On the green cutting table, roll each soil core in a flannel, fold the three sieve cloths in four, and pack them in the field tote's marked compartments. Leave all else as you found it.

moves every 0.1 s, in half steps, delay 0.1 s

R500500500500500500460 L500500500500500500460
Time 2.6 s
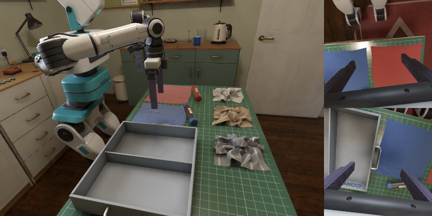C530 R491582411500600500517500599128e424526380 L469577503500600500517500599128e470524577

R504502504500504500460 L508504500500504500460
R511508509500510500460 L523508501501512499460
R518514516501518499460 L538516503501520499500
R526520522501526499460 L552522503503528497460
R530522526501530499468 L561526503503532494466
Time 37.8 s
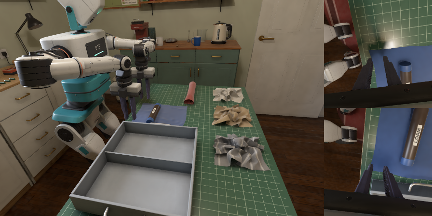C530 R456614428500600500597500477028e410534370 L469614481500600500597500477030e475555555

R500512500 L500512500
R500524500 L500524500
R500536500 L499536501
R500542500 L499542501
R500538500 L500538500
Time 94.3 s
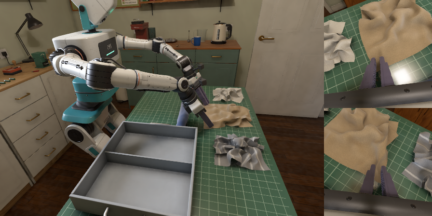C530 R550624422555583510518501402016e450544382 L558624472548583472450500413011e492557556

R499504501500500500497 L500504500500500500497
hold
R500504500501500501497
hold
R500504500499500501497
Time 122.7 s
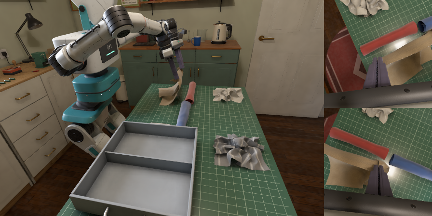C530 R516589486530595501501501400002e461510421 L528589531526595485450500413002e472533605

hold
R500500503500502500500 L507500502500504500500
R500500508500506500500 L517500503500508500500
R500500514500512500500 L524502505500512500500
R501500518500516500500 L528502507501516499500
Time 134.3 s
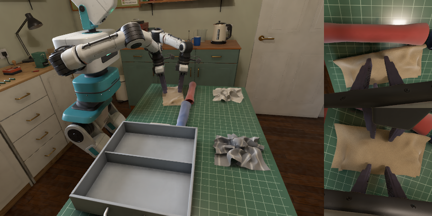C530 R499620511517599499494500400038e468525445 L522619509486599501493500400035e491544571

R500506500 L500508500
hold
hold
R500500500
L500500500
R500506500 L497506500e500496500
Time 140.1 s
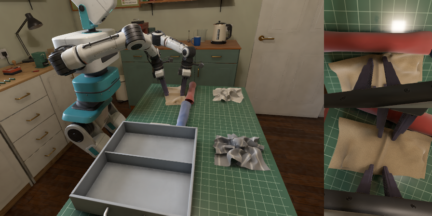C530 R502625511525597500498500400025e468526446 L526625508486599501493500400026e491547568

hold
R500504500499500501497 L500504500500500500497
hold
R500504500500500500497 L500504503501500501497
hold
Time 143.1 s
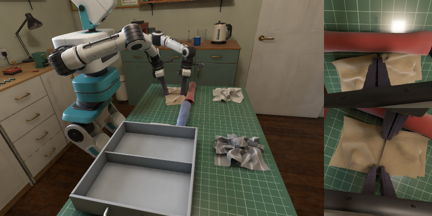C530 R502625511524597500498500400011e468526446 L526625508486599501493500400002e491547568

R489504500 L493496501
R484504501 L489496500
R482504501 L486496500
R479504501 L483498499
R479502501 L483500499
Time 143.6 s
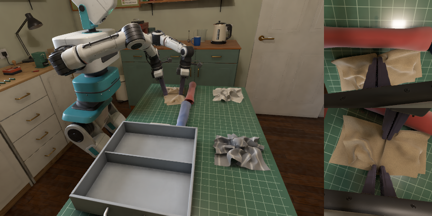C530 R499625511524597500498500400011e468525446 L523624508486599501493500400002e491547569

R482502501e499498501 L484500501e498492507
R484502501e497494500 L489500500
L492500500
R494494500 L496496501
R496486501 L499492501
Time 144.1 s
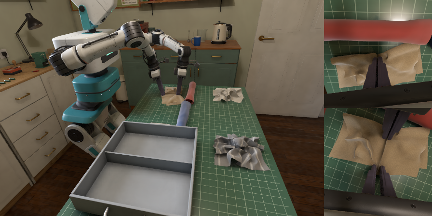C530 R496625511524597500498500400011e468524447 L519624508486599501493500400002e490545571

R499488501
L500498500
R501500499
hold
hold
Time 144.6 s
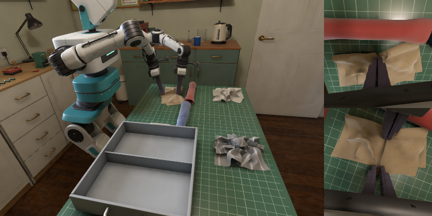C530 R495623512524597500498500400011e467523446 L519623508486599501493500400002e490545572

hold
hold
R500496500500500500529
R503494500
R503494500
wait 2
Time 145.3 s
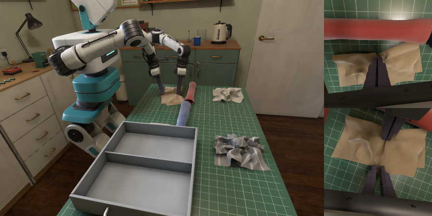C530 R496622512524597499498500400021e467522446 L519623508486599501493500400002e490545572

hold
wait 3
L499496499500500500497
L497490500
L497484500
L497482500500500500505
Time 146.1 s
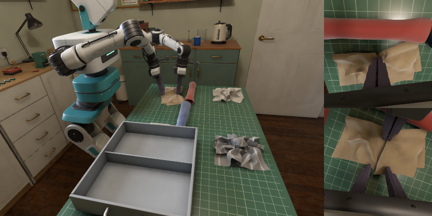C530 R496622511524597500498500400040e467522446 L519622508486599501493500400002e490544572

L497484500
L497486500
hold
hold
hold
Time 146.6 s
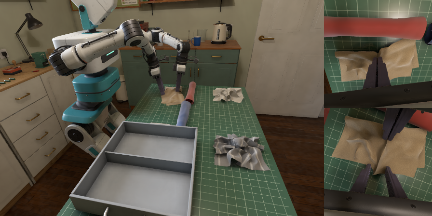C530 R496622512524597500498500400040e467522446 L518618508486599501493500400002e490543573

hold
hold
hold
L503500500
L508502500
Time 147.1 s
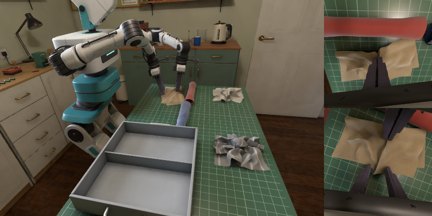C530 R496622512524597500498500400040e467522446 L518618508486599501493500400002e490543572

L514504500
L518506499
L520506501
L520506501
L518506499
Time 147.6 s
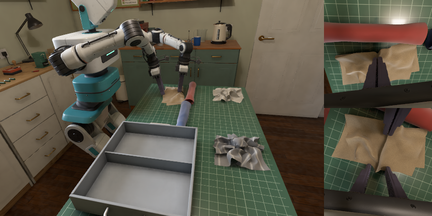C530 R496622512524597499498500400040e467522446 L521619508486599501493500400002e491544570

L516506499
L510504499
L507502499
hold
hold
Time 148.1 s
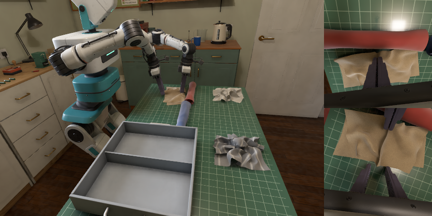C530 R496622512524597499498500400040e467522446 L526620508486599501493500400002e491545568

hold
L500506500
L500514500
L500520500
L500520500
L500514500
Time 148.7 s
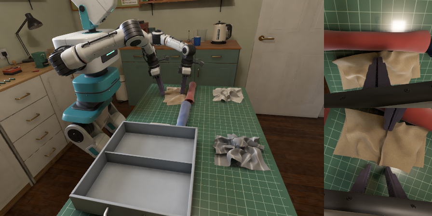C530 R496622512524597500498500400040e467522446 L526623508486599501493500400002e491546568

L501508501
L500504500
L500502500
hold
hold
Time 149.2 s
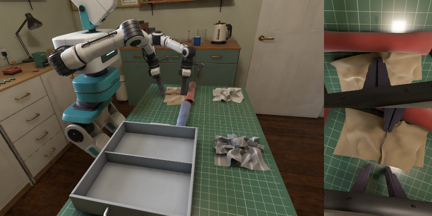C530 R495622512524597500498500400040e467522446 L526625508486599501493500400002e491547568

L500502500500500500536
hold
hold
hold
hold
hold
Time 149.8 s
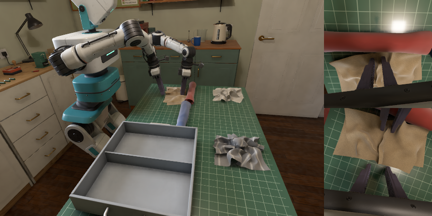C530 R496622511524597500498500400040e467522446 L526625508486599501493500400029e491547568

hold
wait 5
R500492500 L500492500e501490499
R497486500 L500480503e500482500
R496480498 L497466503
R494476497 L497460506
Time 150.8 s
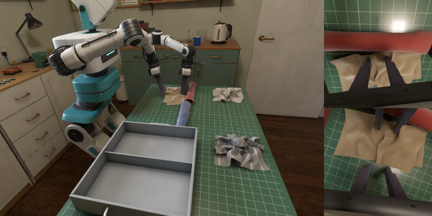C530 R495620511524597499498500400040e467521446 L526623508486599501493500400038e491545568

R497484497 L497474503
L499492501
hold
hold
R501496480501498501495 L485492528506504495495
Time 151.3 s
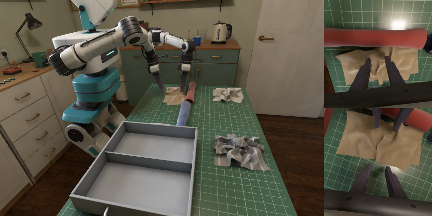C530 R495617511524597500498500400040e466519444 L525618509486599501493500400038e491543569

R504496461500496503500 L470486556510508488500
R507496452500494503500 L464486567510510485500
R506500451500494503500 L463492568510510488495
R507504452500496503495 L463496568512510489500e474480560
R510506455500496503500 L463500563510510490495
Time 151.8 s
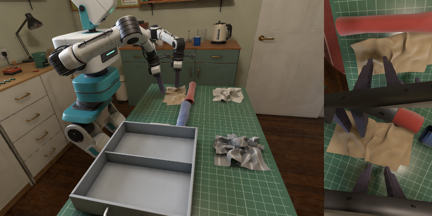C530 R496616501522598501502500400035e467518434 L518615523497600509487508401028e486539583

R511510459500498506495 L466508548506506495500
R515514467498500507500 L471516533503500500495
R515514475498500504495 L478518521
R510510482500500503500 L485514514501500501495
R506506492500500503495 L493506507
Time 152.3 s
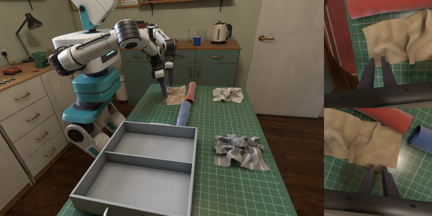C530 R499619491518598501504500400021e467521426 L509617535502599514483514402018e481538595

L497502503500500500496
R500500500499500499495
L500500500500500500497
R500500500500500500497
hold
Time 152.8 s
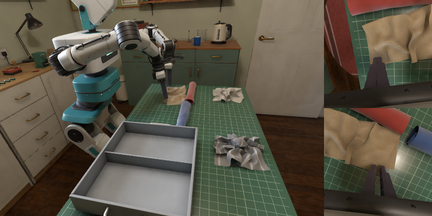C530 R500620490517599501504500400011e467521425 L508618536502599514483514402000e480539596

R500500500500500500497
hold
R500500500500502500500 L501502499
R501508501500512500500 L506516495
R503518503500520500500 L507528493
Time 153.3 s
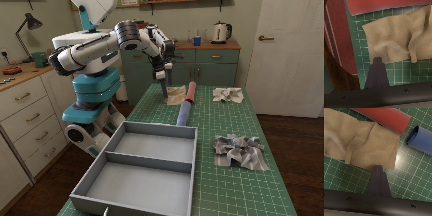C530 R500620490517599501503500400000e467522425 L508618535502599514483514402000e480539595

R501522501500514500500 L504528496
R500518500 L500520497
R500514500 L501514499
R500510500 L500510500
R501504499 L501506501500502500500
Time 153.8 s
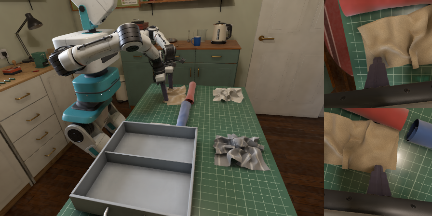C530 R500625490517599499494500400000e468524427 L509625534502599514483514402000e482542594

R502502496 L500502503500504500500
R504502493500496500500 L501502507500506500500
R509502489500494500500 L504502510500508500500
R510502485500492500500 L505502514500510500500
R512502483500492500500 L505502517500512500500
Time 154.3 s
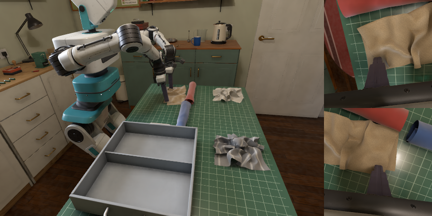C530 R501625489517599500496500400000e468524426 L510625535503599514479514403000e481542595

R512502483500490500500 L507502519500514500500
R512502481500490500500 L507502519500514500500
R513502479500490500500 L507502519500514500500
R515502481499490499500 L507502519501516501500
R515502481499492499500e496494490 L507502519501514501500
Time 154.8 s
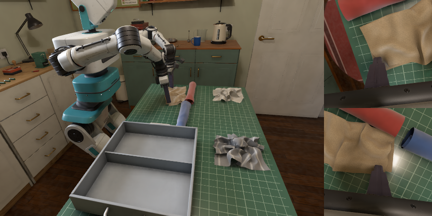C530 R504625484517599502506501400000e467525421 L511625540505599513466513407000e479542599

R513502482500492500500e496494490 L505502517501514499500
R512502483500492500500e498500489 L504502516501512499500
R509502486500494500500e499504490 L504502513500508500500
R507502490499496499500e500506494 L504502507500506500500
R504502493 L501500504500504500500
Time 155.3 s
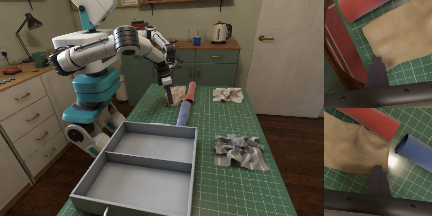C530 R507625480517599503513501401000e466525418 L512625544506599512455514412000e476542602

R502498496499498501500 L503496503
R501492499 L501490501
R500480500 L500480500e500482497
R500468500 L500470500e499478499
R500462500 L500462497e497488503
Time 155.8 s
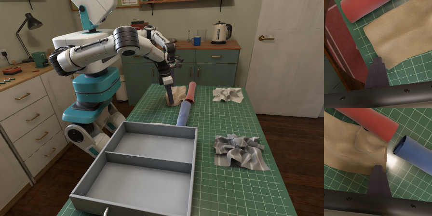C530 R508623479517599503514500401000e466524417 L513623545506599512454514412000e476540602

R500464500 L500464500e496488504
R500478500 L499478501
R500494500
hold
hold
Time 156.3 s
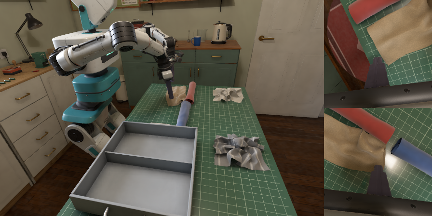C530 R508616479517599503514500401000e465521416 L513616545507599512454514412000e475537603

R499500501500490500531 L500500497500488500531
R499498501499480501500 L499498496497474500500
R499498501498470504500 L497498497494458500500
R499496501498460504500 L497498497492446500500
R497498500497456506500 L499496496492442500500
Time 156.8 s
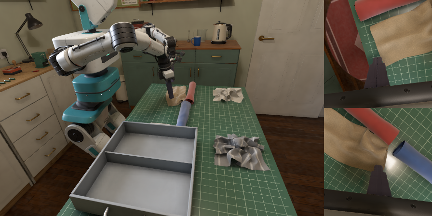C530 R508615480516599504525500403000e465522415 L512615544505599512466513407000e475538603

R497496500497456506500 L497496494492440500500
R497496500498456504500 L497496494492440500500
R497498500497456503500 L497498494493442498500e496496504
R499498501496456504500 L497498494494442500500
R499500501497456506500 L499498496492440500500
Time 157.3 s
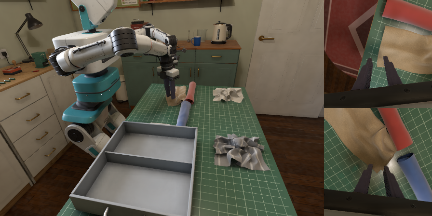C530 R507614480508599506566499425031e465526413 L512615543501600504528504404031e474538604

R499502501497454506500 L499502496493440498500
R500504500496454501500 L497504494497440500500
R501508499496454501500 L497506494500440500500e501496499
R504510499496454501500 L497510497500442500500
R506510500496454501500 L499512499500442500500
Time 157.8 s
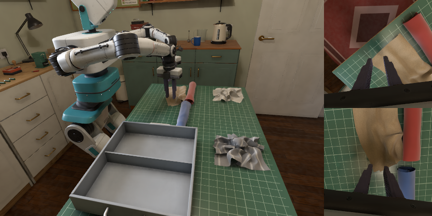C530 R507615480502600505592500460031e467529415 L511615541500600500576500435031e473539606

R506512500496452501500 L500512497500440500500
R504512499497452500500 L499512496500440500500
R504512499497456500500e502504511 L499510496500442500500e506498497
R503510500497464500500 L499508499500454500500
R503506500497474500500 L499506499500468500500
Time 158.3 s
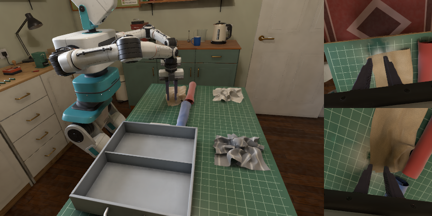C530 R508618479500600502600500504031e468532417 L511618541500600500599500486031e474540605

R500502500497486500500 L499504499500482500500
hold
R500500500
hold
R501502501 L500502500
R504508504501500499500 L501508499
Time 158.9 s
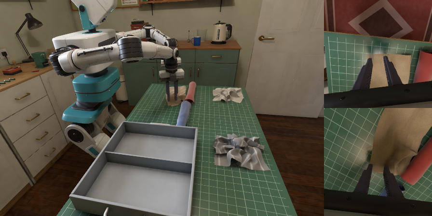C530 R508619479500600500599500516031e469533419 L511619540500600500600500502031e474540605

R508516506502500496500 L504516496
R507520504 L503520497
R504520502 L501520499
R500518500 L500518500
R500516500 L500514500
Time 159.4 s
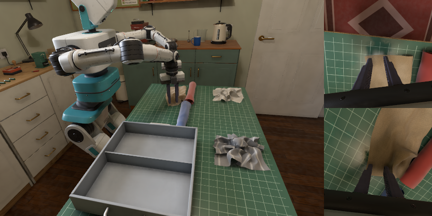C530 R510624481502600501599498516031e469535420 L511624540500600500600500502031e475541604

R500510500 L500510500
R500506500 L500506500
L500504500
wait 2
R497504500500500500497 L497502500500500500497
R494504500500500500496 L494502500500500500508
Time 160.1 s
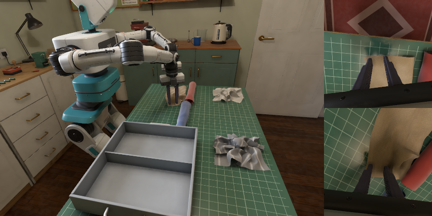C530 R510625481502600501599498516031e469536420 L511625540500600500600500502031e475542604

R493504498500500500508 L494502500
R493504498 L493502501
R494504497500500500497 L493502501500500500497
R493504498 L494502500
R493504498 L494502500
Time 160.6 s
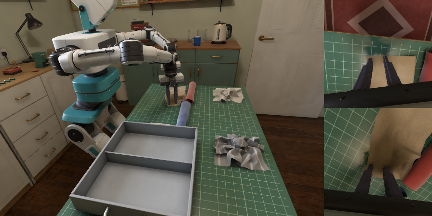C530 R509625480502600501599498516029e469536419 L510625540501600500600499502029e474542604

R493504498 L494502500500500503496
R493504498500500500497 L494502500500500503508
R493504498 L496502501500500500497
R493504498501500501497 L494502500
R493504498 L496502501
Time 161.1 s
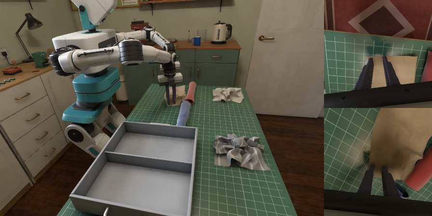C530 R507625480503600501599497516021e469535418 L509625540500600500600500502025e474542605

R494504500499500501497 L497502500500500500497
L497502500
R497504500500500500497 L497502500500500500497
hold
R497504500501500501497 L500502500501500501497
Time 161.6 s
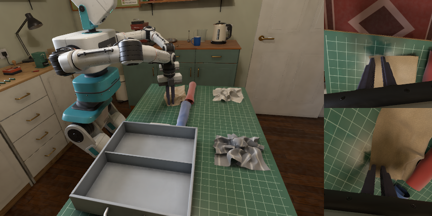C530 R506625480502600500599498516013e469535418 L508625540500600500600500502017e474543605

hold
R497504500499500501497 L501502501500500500497
hold
R497504500500500500497 L500502500500500500497
hold
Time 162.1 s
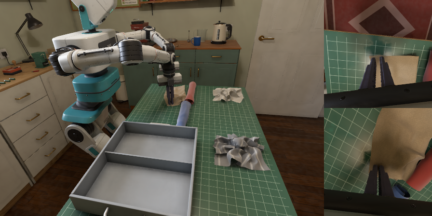C530 R506625480502600500599498516005e469535418 L507625540500600500600500502011e474543605

L500502500500500500497
hold
hold
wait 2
R500496500 L501494501
R500488500 L501486501
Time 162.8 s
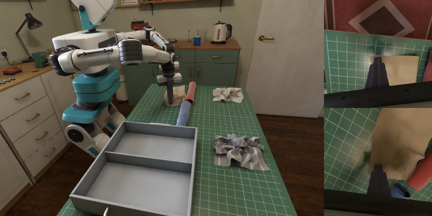C530 R506625480503600500599497516000e469535418 L507625540500600500600500502000e474543605

R499488501 L501488499
hold
hold
R501500499
R501500499501500501540 L501500499497500500540
R503498503514500503540 L506498497487504501540
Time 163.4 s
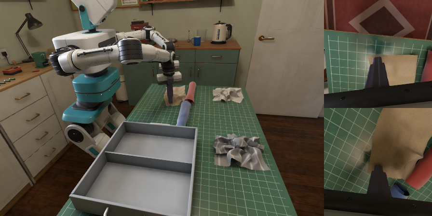C530 R506624480502600501599498516000e468534417 L507623540500600500600500502000e474542605

R505496506527500505540 L510496496474510502540
R508496506530502505540 L510494493469512502532
R508496506530502505500 L510496493469510502500e469506529
R507500504523500504500 L510502496477508499500
R504506502513500502500 L507506499487504498500
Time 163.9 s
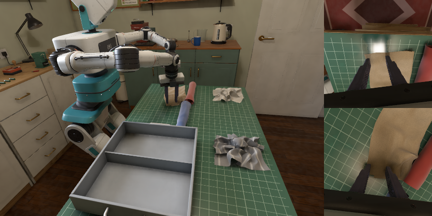C530 R508623481498598522599499515041e466540407 L510623538498598479600501494042e467544612

R501508501 L501508499494502500500
R501508501 L500508500
R500510500 L500508500
R500510500 L500508500
hold
